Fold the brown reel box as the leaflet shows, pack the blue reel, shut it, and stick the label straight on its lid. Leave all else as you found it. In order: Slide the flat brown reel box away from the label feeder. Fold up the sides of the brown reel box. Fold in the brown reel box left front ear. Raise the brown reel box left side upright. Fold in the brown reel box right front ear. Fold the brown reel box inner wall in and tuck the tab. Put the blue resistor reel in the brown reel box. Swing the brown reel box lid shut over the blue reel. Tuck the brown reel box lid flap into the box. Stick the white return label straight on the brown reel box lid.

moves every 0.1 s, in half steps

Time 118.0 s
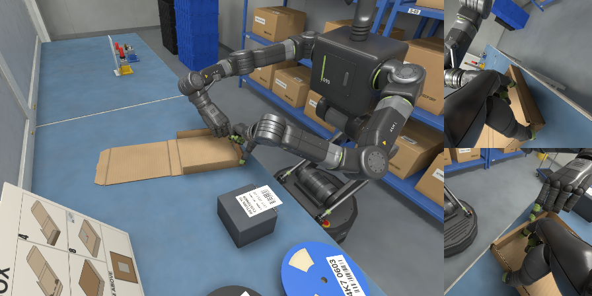C539 R503641445516597521567505426050t515502624i514591625m506543574r490540566l478539559e524595511 L518636416467593513511517402063t515505624i516399625m506457572r490460565l478461559e605621383

R513496501t500504500i504505499
Rt500502500i502501500m500500499
Ri501500500r500500499l501500499
Rt500502500m500500498
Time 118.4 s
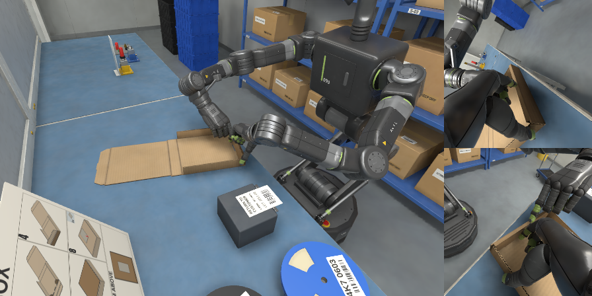C539 R504641445516597521567504426051t515501624i513589625m506543574r490540566l479539559e524595511 L518636416467593513511517402063t515505624i517399625m506457572r490460565l478461559e605621383

R511496503
R513496503 L496508501
R516496504
R516496504
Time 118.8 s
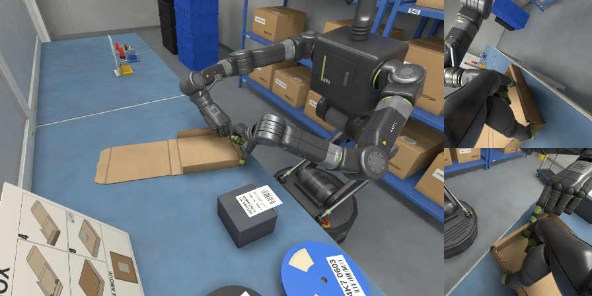C539 R505641445516597520567504426051t515500624i512588625m506543572r490540565l479539558e524596512 L518636416467593513511517402062t515505624i517398625m506457572r490460565l478461559e605621383

R514496505
hold
Li500501500
hold
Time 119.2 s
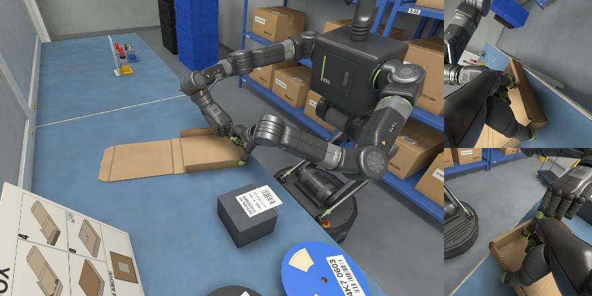C539 R506641446517596521568504427050t517501624i514589625m506543572r490540565l479539558e523596514 L517638416467594511512516402061t516505624i515403626m506457572r490460565l478461559e605621384

Rm500500501
L504488501494500502500t499498501
L508470498486500502500
L514462505479506506500
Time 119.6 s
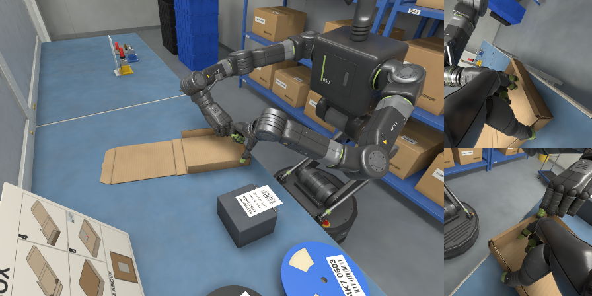C539 R506640446517596521568504427050t517502624i514590625m506543573r490540565l479539558e523596513 L518635416467594507512511401059t516505625i515405627m506457572r490460565l478461559e605619383

L522470519473514509500
L528488534472518512500
Rt500502500i501499500 L524500545474518511500
L515512548471514510500t500502500i500495499m500500502r500500501l501500501
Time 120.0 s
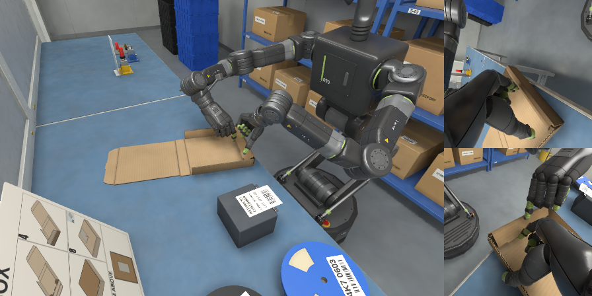C539 R506640446517596521569504427049t516503624i515590625m506543573r490540565l479539558e524596513 L522632422459591492500491400058t515504625i515405627m506457572r490460565l478461559e605618381

Rt499502500 L504518548467508509500t500501500i500494499m500500501l501500500
R502502501 L499520537470498506500r500499500
R502506501t499499500i500501500m500500501r500500501l500500501 L497518519484490500500m500500499r500500499
R501506502 L498514507493488498500r500500499
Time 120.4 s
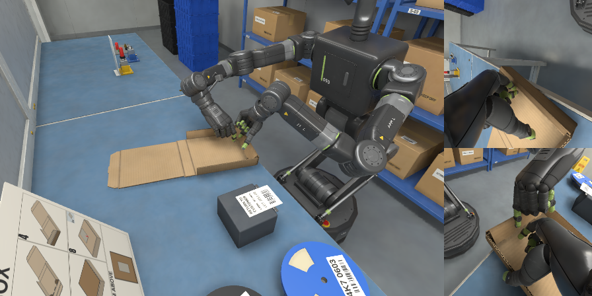C539 R506641446517596521569504428048t515503624i515590625m506543574r490540565l479539559e524596513 L521635427456587476504475403059t515505625i512404626m506457573r490460565l479461559e602617383

Lt500499500
R502498499 L502504501i503497500
hold
hold
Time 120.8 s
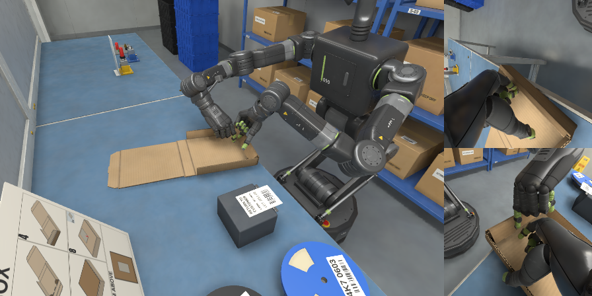C539 R506642446517596521569504428049t515503624i515590625m506543574r490540566l479539559e524596513 L521635427457587475506475403059t515504625i512403626m506457572r490460565l479461559e602617384

R504486515500502500500
R509478527501504502500
R514478531
R523486525
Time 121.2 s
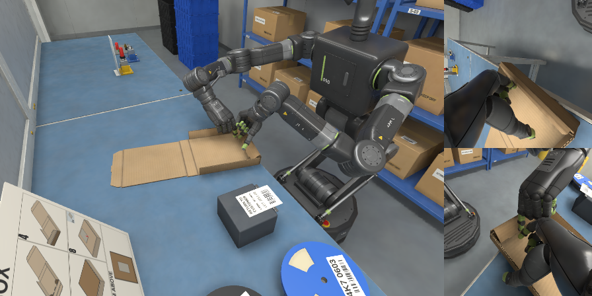C539 R508639449516596521568505426049t515503624i515590625m506543574r490540566l479539559e522596520 L521635428457587475505475403059t515504625i514402626m506457572r490460565l479461559e602617384

R521500517
R515510509
R507510502
hold
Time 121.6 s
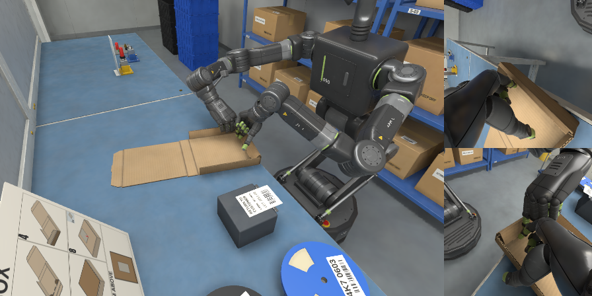C539 R510639451516596521567504426049t515503624i515590625m506543574r490540566l479539559e521598524 L521636427457587475505475403060t515504625i515401626m506457572r490460565l479461559e602617384

R502504501i500501500
hold
hold
L507478494506492500500
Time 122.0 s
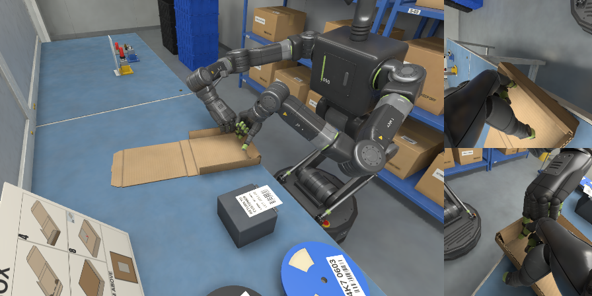C539 R510640451517596521567504426049t515503624i515590625m506543574r490540566l479539559e521598524 L521636427457587475505475403060t515504625i515401626m506457572r490460565l479461559e602617384

Ri500502500 L516460490513488501500
L528460495513492503500
L537476507511502501500
L539492521502508499500
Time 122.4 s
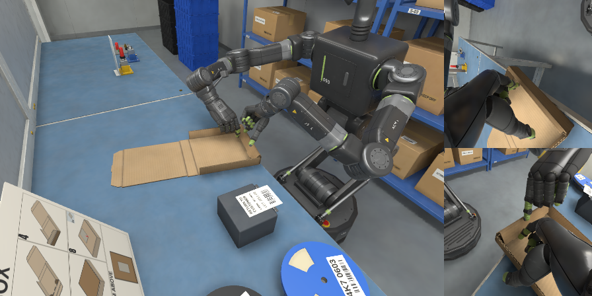C539 R510640451516596521567504426049t515503624i515590625m506543574r490540566l479539559e521598524 L527629427457588481509483402060t515504625i515401626m506457572r490460565l479461559e605617381

L533502533494510500500
Ri501503500 L522516544483504498500
L508522546477498498500
L496522530481492499500
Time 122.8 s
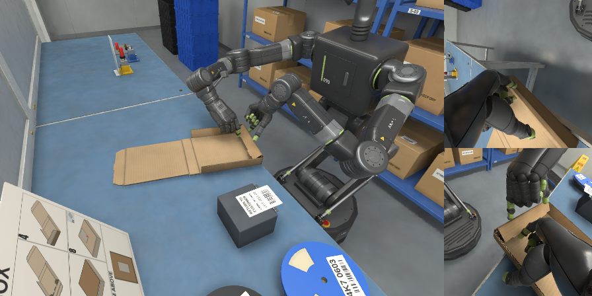C539 R510640452516596521567505426049t515503624i515591625m506543574r490540566l479539559e521598524 L531632435458586471507471404059t515504625i516402626m506457572r490460565l479461559e603618383

L490516509487488499500
L489514499494490500500
hold
hold
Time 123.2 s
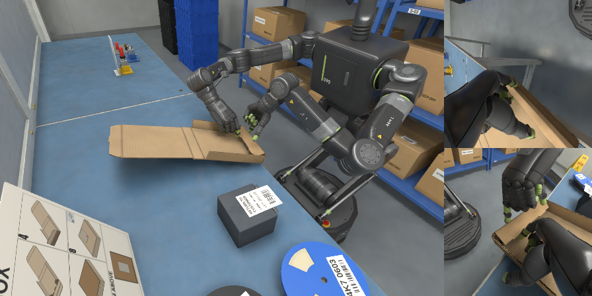C539 R510640452516596521567505426049t515503624i515589626m506543574r490540566l479539559e521598523 L530634436459585467510469406061t515504625i518399626m506457572r490460565l479461559e601617385

R499496496498516499500
R498494494496532499500i501504500
R498494494497540503500
R501496489500540506500i500499500
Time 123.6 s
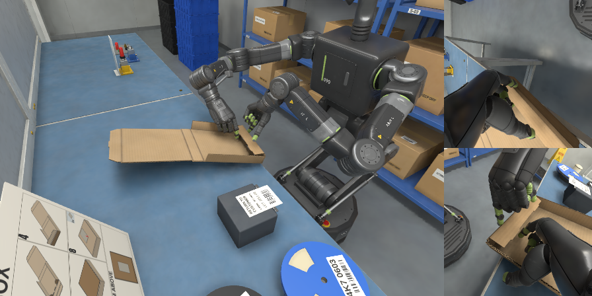C539 R510639450519597516550504413051t515503624i516593626m506543574r490540566l479539559e520599529 L530633436459585468509469405060t515504625i518400626m506457572r490460565l479461559e601617384

R507496486502540506500
R509500485504538507500
R506502490506526507500 L495504495
R503506495505512505500 L497500497
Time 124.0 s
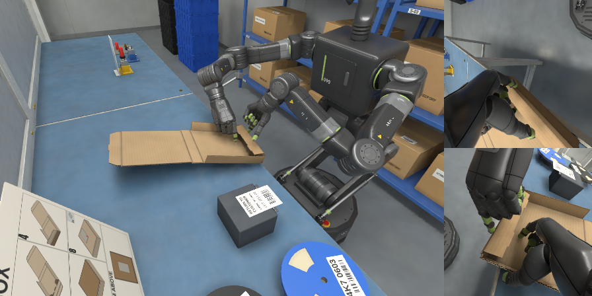C539 R512640447518597514530508405049t515503624i516591625m506543574r490540566l479539559e520599534 L530633436459585468510469405060t515504625i517400626m506457572r490460565l479461559e601617384

R501508498507504502500i499500500 L498496499
R502510499509504502500 L499494498
R502510499509504504500 L502494499
R502508499509502504500i500499500 L502494499
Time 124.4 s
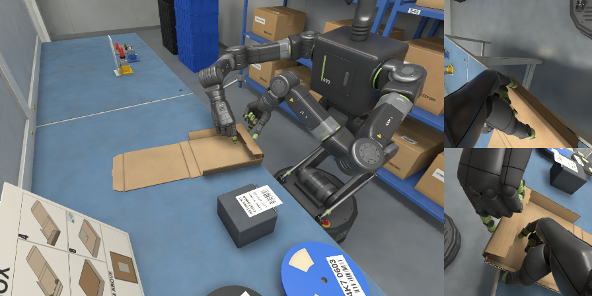C539 R511641447517597519527514405050t515502624i515591625m506543574r490540566l479539559e520598533 L530632436459585467511468406060t515504625i516400626m506457572r490460565l479461559e601616384

R502508499
hold
Ri499500500
Rt501502501
hold
Rt501503500
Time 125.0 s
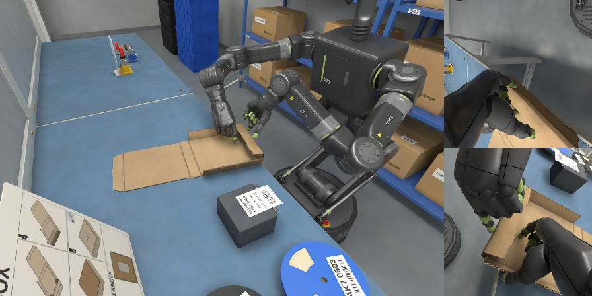C539 R511641447516597520527515405050t515501625i516590625m506543574r490540566l479539559e520598532 L530631436459585466511468406060t515504625i516400626m506457572r490460565l479461559e600616385

hold
hold
Rt500503500i498501500
hold
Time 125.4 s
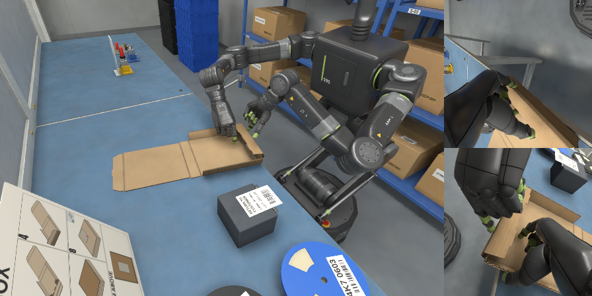C539 R512641447516597520527515405049t515503624i515590625m506543574r490540566l479539559e520598532 L530631436459585466511468406060t515504625i516400626m506457572r490460565l479461559e600616384

hold
L504500482500504494500i499500500
L506502467501510487500t500501500
L507502457502512485500t500503500i500499500m500500501r500500501
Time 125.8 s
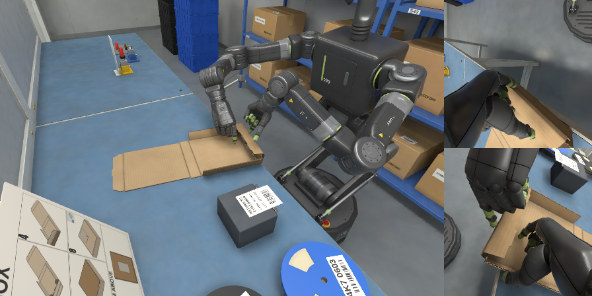C539 R512641447516597520527515405049t515503624i515590625m506543574r490540566l479539559e520598532 L531632432463587468505468405061t515504625i515399625m506457572r490460565l479461559e601615383

L507502457503514487500t500504499m500500502l500500501
Rt501502501 L505500455505512486500t500504499i500499499r500500501
Ri499502500 L505500457505512486500t500505499i499497499
L503502458507512488500i499496498
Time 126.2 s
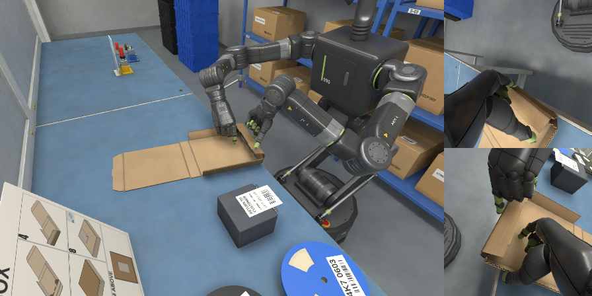C539 R512641447516597520527515405049t515503625i515590626m506543574r490540566l479539559e520598532 L532632423469591474493471405068t515510624i515398625m506457574r490460566l479461559e603613381

L503502456509514487500i499495498
L501504456511514487500
L502504460509514487500
Ri498502499 L502502475506510492500
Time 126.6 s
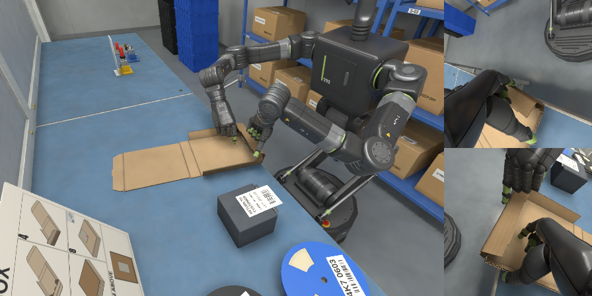C539 R512641447516597520527515405049t515503625i515590626m506543574r490540566l479539559e520598532 L533633416474595483483478404070t515511623i515395624m506457574r490460566l479461559e603612380

L499500490
hold
Rt500503500
Li499499500
L499502498506500498500
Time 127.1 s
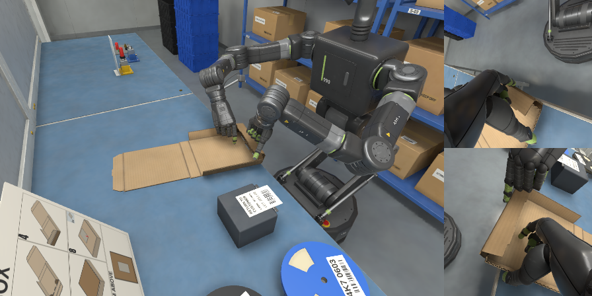C539 R512641447516597520527515405049t515503625i515591625m506543574r490540566l479539559e520598532 L533634415475596485480480404070t515511623i515394624m506457574r490460566l479461559e603612380

R501510504500502500500t500502499 L498510494519500495500i499500500
R503510503498500499500 L498514494528502495500i499501500
R502510501496500499500 L496516499530502494500i499502501
R502508499498500499500i499502500 L494512508522502496500
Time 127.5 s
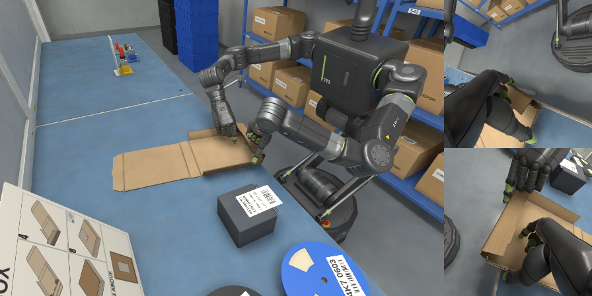C539 R512642447517597517527512404047t515504624i514590625m506543574r490540566l479539559e520599533 L532636415478598501479496402071t515511623i515394623m506457574r490460566l479461559e604615381

R503508497498500499500 L492510517512502497500i499502501
R503508495 L492504519i499503501
R506506490500500500500t500501501 L494502518
R507506488t501501501i500506500 L494500516498498501500
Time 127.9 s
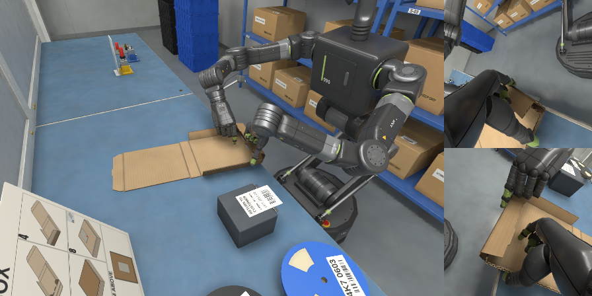C539 R512642446518597515527509404048t515502624i514587625m506543574r490540566l479539559e520599533 L531637417480598506478502403075t518516622i516396624m506457574r490460566l479461559e602616383

R507506488i500507500 L494500516t497494502i499500500m500500499
R506506490i500508500 L495500514r500500499l500500499
Rt501505501 Lm500500498
Ri500508500
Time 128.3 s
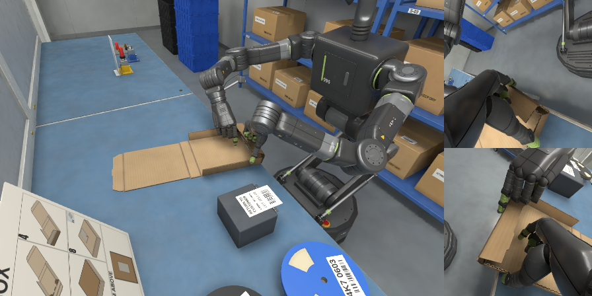C539 R512642444518597514526509404051t516500624i515589626m506543574r490540566l479539559e520599532 L530637419480598505479500402076t518518621i516396624m506457573r490460565l479461559e602616383

Rt500506501i500508499
Rt500507501i500509499 L499502504
Ri500509498
Rt500507500
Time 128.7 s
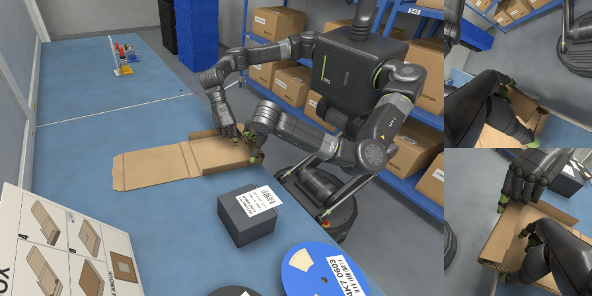C539 R512642444518597514526509404052t515501624i515592626m506543574r490540566l479539559e520599532 L530637419480598505479500402077t518518621i516396624m506457572r490460565l479461559e602616383

Rt500508500i500507498
R504506499500500500500i500504499 L498502507504500501500
R504508499498498499500i500503499 L495506512508500500500
R504508499496498499500i500501499 L491508515508494498500
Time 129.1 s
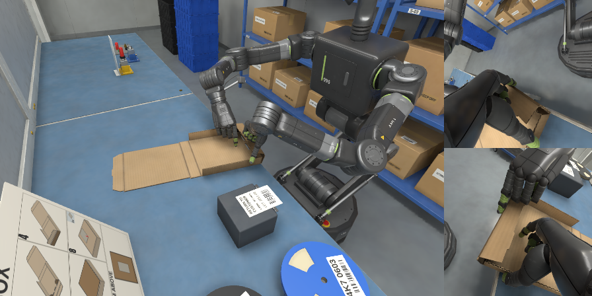C539 R512642444518597513527508404052t515502624i515594625m506543574r490540566l479539559e520600533 L530638420479598507479502402077t518518621i516396624m506457572r490460565l479461559e602616384

Rt500508501i500501500 L489506513504488499500
R499506496499498498500i501500500 L487504505500484500500
R489504488501492498500 L485504498500484500500
R480504480502488499500i500499500 L482504494502486499500
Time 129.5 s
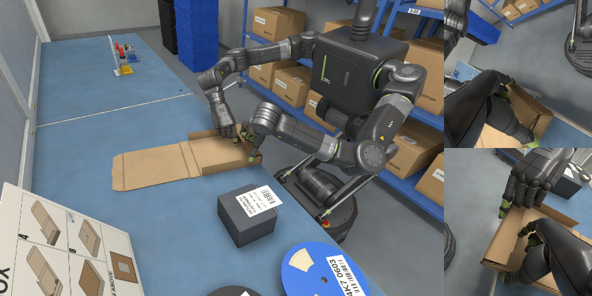C539 R511642444519597512529507404052t516501624i516594625m506543574r490540566l479539559e520600531 L528638421479598505488503401076t517517621i517395624m506457572r490460565l479461559e602617384

R477504477500488500500t499509500 L481502491502488499500
R475504478501488502500t497511500i498499500 L479502489501488502500
R477504477501488502500i499498501 L480502493501488502500
R475504478501488502500t497512500i498497501 L481500492501488502500
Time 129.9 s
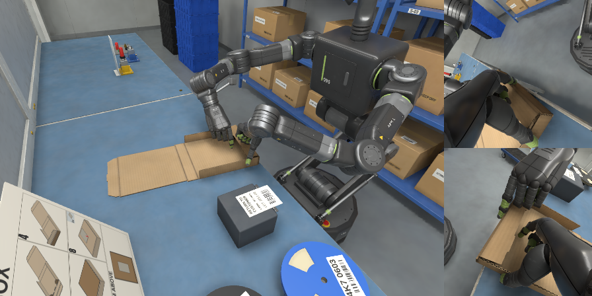C539 R506642440518597514536507407054t519499624i517592625m506543574r490540566l479539559e521599523 L525638419479598504495504400076t516516622i520393624m506457572r490460565l479461559e601617384

R473504474501488502500t496514501 L477502490500486500500
R480506478502490499500t495515500 L477502490500488500500
R495506487t498514501 L489500497500492500500
Rt499515501i500497501
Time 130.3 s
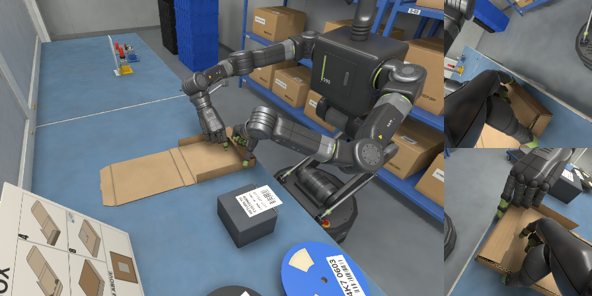C539 R501642437517597515542506409053t514500624i514593625m506543574r490540566l479539559e523597513 L521639416479598503501504400077t516517622i519393624m506457572r490460565l479461559e600616385

R506506498501498502500
Rt500516501 L497500503
Rt500516501i501498500
R505506497500498500500t500514501i501498500
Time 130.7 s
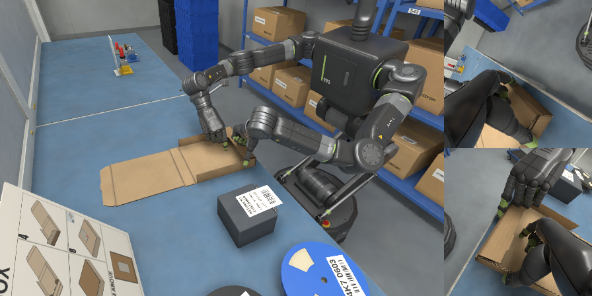C539 R501642437517598515542506409052t514501624i514593626m506543574r490540566l479539559e523597514 L522638416479598503502504400077t515517621i519393624m506457572r490460565l479461559e600616385

R505500497488498493500i502498500
R506494498474498486500t500511501i501500500 L499500504498500501500
R506488498464500482500i501503500 L500502506
R506486498462498483500t501511502i500504500 L500502506498500501500
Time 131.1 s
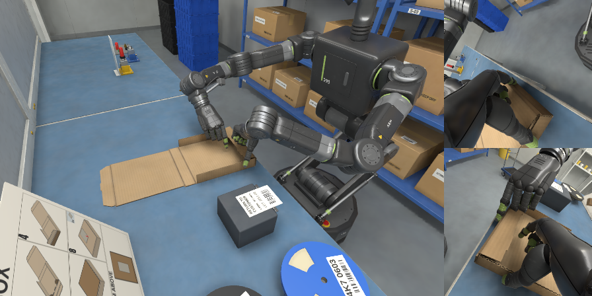C539 R501640437525597498542488410055t514498624i515594626m506543574r490540566l479539559e523600518 L522639417479598503501503400077t516517621i518393624m506457572r490460565l479461559e600616385

R506484500462496483500t501508502i500505500
R506486500464492482500t501510502i500503500 L499500504
R512488499473482482500t501506502i500505500
R515492496484474488500
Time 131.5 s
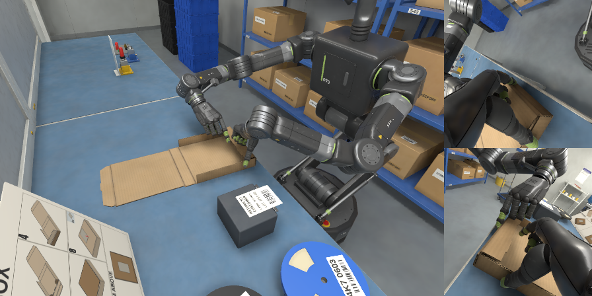C539 R502637437536591482546466418063t515493624i515600625m506543574r490540566l479539559e523605520 L522639417479598503501503400078t516518621i518394624m506457572r490460565l479461559e600616384

R521500492499474498500t501507502
R520508491515478509500t501509502i500501500
R518512491523484510500t501511502
R516512490525490510500
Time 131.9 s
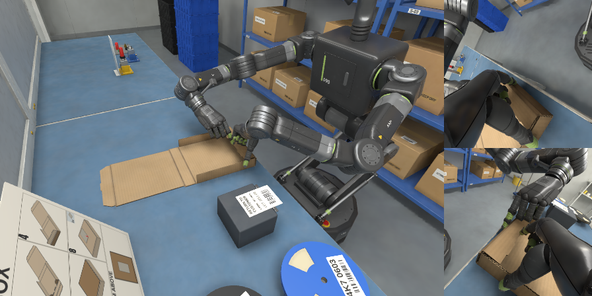C539 R504639437533594497558477422067t516490624i515602625m506543574r490540566l479539559e525599510 L522639417479598503501503400078t516518621i518394624m506457572r490460565l479461559e600616385

R514512492524492512500t500512502 L497502505498498501500
R515512494521488515500t499513502
R518510497519482516500t499514503
R518510497516480512500t499512502
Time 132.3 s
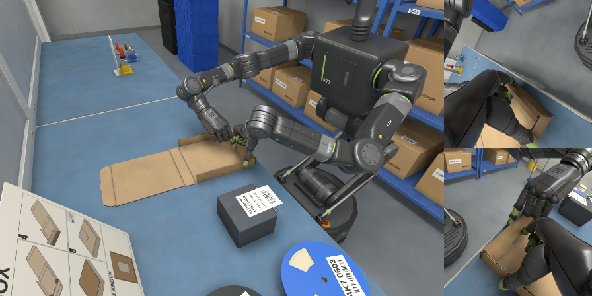C539 R505641437523596514566495425068t517490623i514603624m506543574r490540566l479539559e528595502 L522639417479598502501502400078t516518621i518393624m506457572r490460565l479461559e600616385

R516506498510484508500t498511503i500498501
R514502496503492503500t498511502i501497501
R514502496t497510502 L497500505
Rt497511502
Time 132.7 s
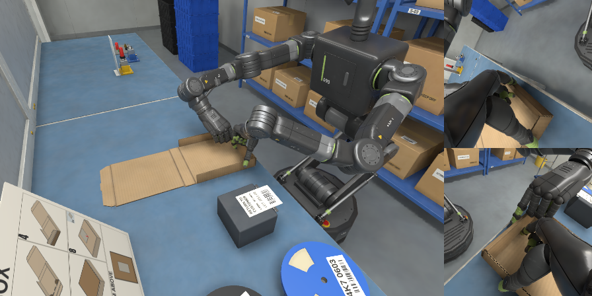C539 R506642438520596517568499427069t517489623i514602625m506543574r490540566l479539559e529594500 L522639417479598502501502400078t516518621i518393624m506457572r490460565l479461559e600616385

Rt497510502i502498501
Rt496509502
R512500497500500500500t496506500i502500500
R513502501500504500500i503501500 L499500502
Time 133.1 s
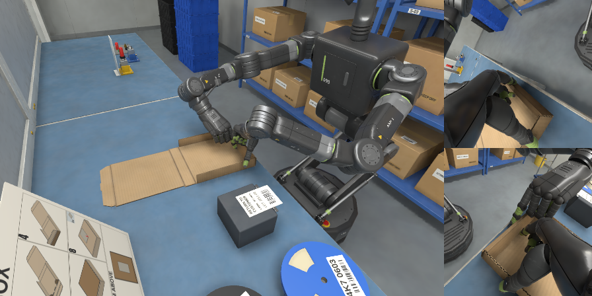C539 R506642437520596517567499426067t515490623i514600625m506543574r490540566l479539559e529594500 L522639417479598502501503400078t516518621i518393624m506457572r490460565l479461559e600616385

R513502503500508500500t497504500i503504499
R512502507502510499500i502506498 L498500501
R510500506500508500500t500502501i502506498
R509500504t501502501i502507498
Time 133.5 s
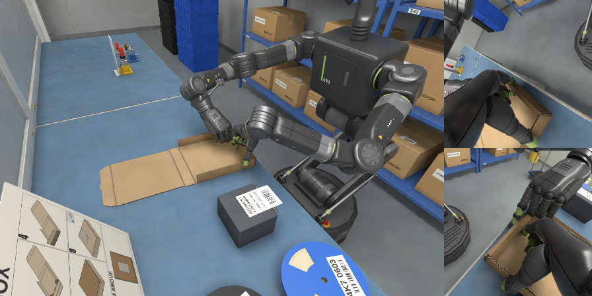C539 R507642438521596516562500422066t513491623i516601625m506543574r490540566l479539559e526597507 L522639416479598502501503400077t516517621i518393623m506457572r490460565l479461559e600616385

R507500502500500500500t502502501i502508498 L499500502
Ri502508497
Rt502501500
Rt502500500i501506498
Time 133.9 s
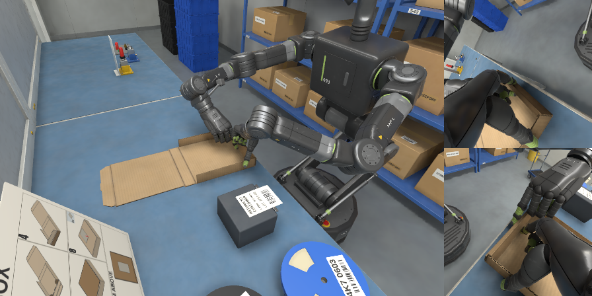C539 R507642438521596517562500421067t514492623i516605624m506543574r490540566l479539559e525597508 L522639416479598502501502400077t516517621i518393623m506457572r490460565l479461559e600616384

hold
Rt502501501
hold
Rt501502500i501502499
hold
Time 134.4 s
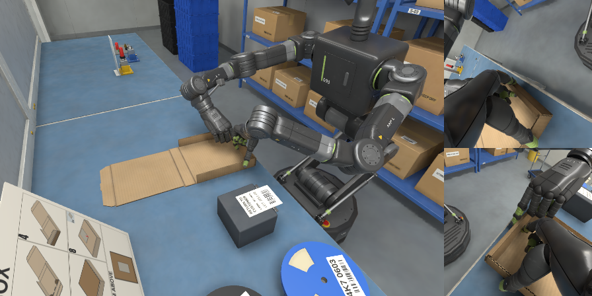C539 R507642438521596517562500421071t516490623i515608623m506543574r490540566l479539559e525597508 L522639416479598502501502400077t516517621i518393623m506457572r490460565l479461559e600616385

Rt500502500i501501500
R504498501t500502501
Ri502501500
hold
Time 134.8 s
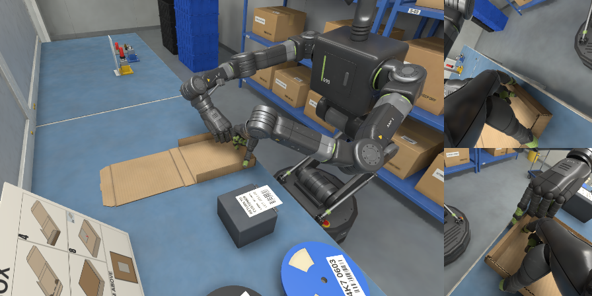C539 R507642438521596516562500421070t516490623i515608623m506543574r490540566l479539559e526597508 L522639416479598502501502400077t516517621i518393623m506457572r490460565l479461559e600616385

Ri502500500
Rt500502500i502499500
Rt499502500
Ri502498501
